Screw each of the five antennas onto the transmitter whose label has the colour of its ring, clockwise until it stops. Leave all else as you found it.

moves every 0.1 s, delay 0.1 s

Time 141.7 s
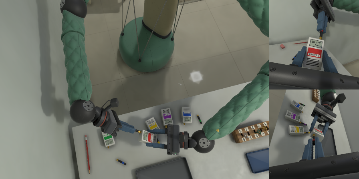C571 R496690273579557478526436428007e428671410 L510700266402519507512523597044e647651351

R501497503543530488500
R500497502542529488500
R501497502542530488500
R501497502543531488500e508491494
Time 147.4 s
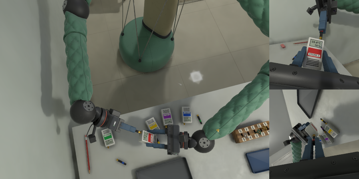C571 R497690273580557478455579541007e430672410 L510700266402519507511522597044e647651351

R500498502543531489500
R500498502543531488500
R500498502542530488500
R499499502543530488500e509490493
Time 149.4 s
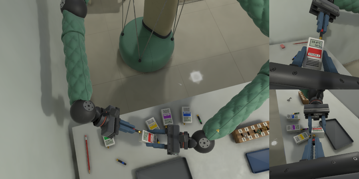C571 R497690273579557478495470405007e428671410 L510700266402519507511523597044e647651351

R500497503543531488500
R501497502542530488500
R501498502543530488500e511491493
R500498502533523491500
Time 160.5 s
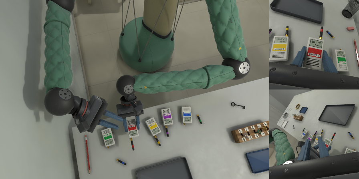C571 R484670276579557478451537421022e416662411 L495718277513569428403493475044e611690346

L500517514505489496500
L500519508503494498500
L499517504
L500512502
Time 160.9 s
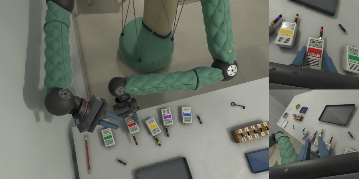C571 R484669276579557478451537421022e416662411 L495726282526573437408500461044e602697347

L499506501
L499501501
hold
hold
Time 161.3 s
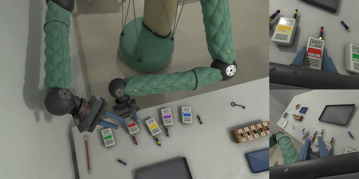C571 R484669276579557478451537421022e416662411 L494729282526573437408499461044e602698347

hold
L500499501500500499516
hold
L500498501
hold
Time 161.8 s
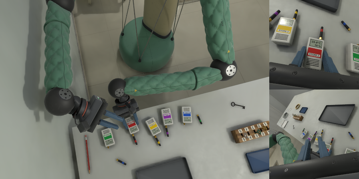C571 R484669276579557478451537421022e416662411 L494729282527573437408500461057e602698347

hold
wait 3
R500497502496497501500 L500492501
R501496503491493503500 L501484501
R502496504484487506500 L506477501499500501500
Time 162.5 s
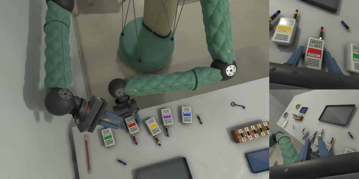C571 R484669276579557478452535419022e416662411 L494729282527573437408500461060e602698347

R503495505477481508500 L514473502498501501462
R505493506470475511500 L528475502498501502500
R505492506466471512500 L540481503497502502500
R505492506465469512500e509488492 L549489504496503502500
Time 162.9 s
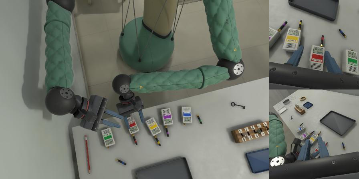C571 R486668278578560481480494402022e418661410 L503718282524572435407497462039e615689347

R505493507464467512500e508487492 L555494505497503502500
R504493507465467512500 L556497507498502501500
R504494507464466512500 L556497508499502501500
R504493506464466511500 L556498509
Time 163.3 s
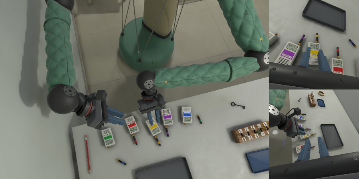C571 R487666280575564485525450417022e417658409 L524716284520569431406494466022e635676352

R504493506466466510500 L554497510501501500500
R504493506469467509500 L549497511502501499500
R503494506470469508500e509488492 L546497511502501499500
R503494506473471507500e508489494 L546498512503500498500
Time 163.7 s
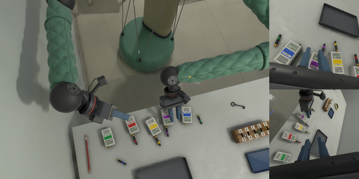C571 R489664281572568488564428473022e419656408 L547716288518570431405494468022e655646356

R502494505477475507500 L546498514504499498500
R502495504482480505500 L543498514504499499500
R502496504487486503500 L539497512504499499500
R501497503493492502500 L531498511504499498500e498465504
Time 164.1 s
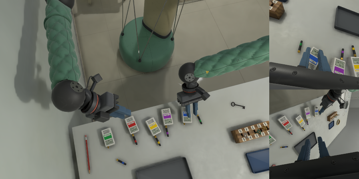C571 R491662283570571491571434525022e419653407 L567716293520573434405497468022e659609357

L521498508503499499500
L512499505
L505499503501499499500
hold
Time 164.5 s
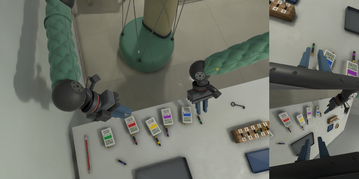C571 R491662283569572491570437534022e419653407 L576716296521575437406499467022e658594359

hold
hold
R500498502
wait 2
L499499501
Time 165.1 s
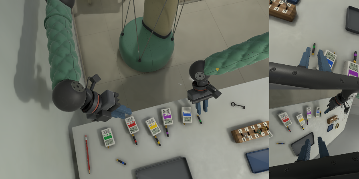C571 R491662283569572491570437533022e419653407 L576716296522575438406500466022e658595359

hold
L500498502
hold
L500498501
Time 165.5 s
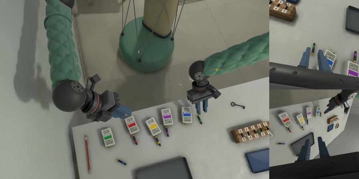C571 R491662283569572491570437533022e419653407 L576716296522575438406500466022e658595359

L500501500
L501506499
L501512497
L501517495
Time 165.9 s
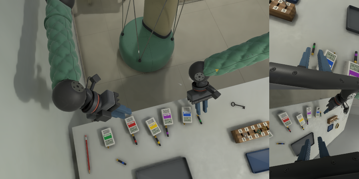C571 R491662283569572491570437533022e419653407 L576718296523575438406500466022e658597359

R500498502 L502519495
L502519496
L501515498
L501511500
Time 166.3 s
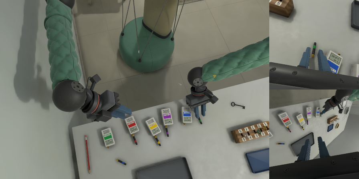C571 R491662283569572491570437533022e419653407 L577726293522575438406500466022e659606358

L500506500
L500502501
L500500501
hold
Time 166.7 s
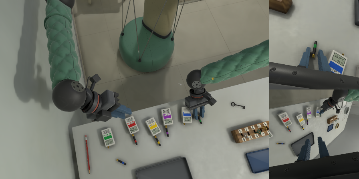C571 R491662283569572491570437533022e419653407 L577730293522575438406500466022e659610358

hold
L500498501500500500478
hold
hold
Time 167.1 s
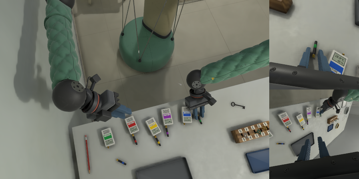C571 R491662283569572491570437533022e419653407 L577730293522575438406500466018e659610358

hold
R500498502499500500500
hold
hold
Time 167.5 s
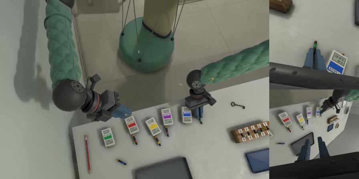C571 R491662283569572491570437534022e419653407 L577730292522575438406500466008e659610358

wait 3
L501498501
hold
L501498501
hold
hold
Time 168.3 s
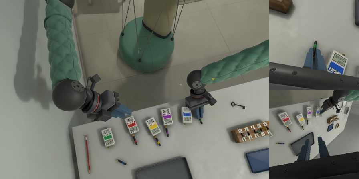C571 R491662283569572491570437534022e419653407 L578730292522575438406500466008e659610358

L500492501
L499485501500501500500
L495475500500503501500
L489469498500507501500
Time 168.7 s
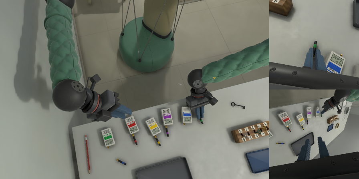C571 R491662283569572491570437534022e419653407 L577727292522575438406500467008e659607358

L480468495500513502500
L471470492500519503500
L463474489499524504500
L458478488498527504500
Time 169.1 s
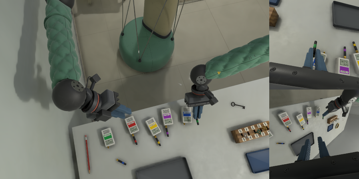C571 R491662283569572491570437534022e419653407 L567714289505576435401497489008e658595359

L456480489497528504500
L456480490495528504500
L458480491494528505500
L458480492493528505500
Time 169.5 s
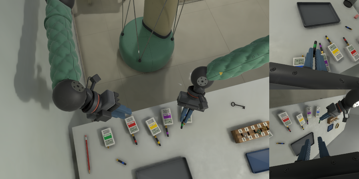C571 R491662283569572491570437534022e419653407 L548706284474572435405493529008e657592359

L458478493491528505500
L460479494490526506500
L461478495489526507500
L463478497488525507500
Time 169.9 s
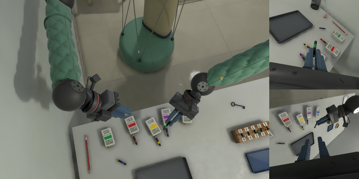C571 R491662283569572491570437534022e419653407 L530698280444561443425493565008e658595358

L466477498487523508500
L469479499486521509500
L480485501490515507500
R499498501 L491491502495508504500
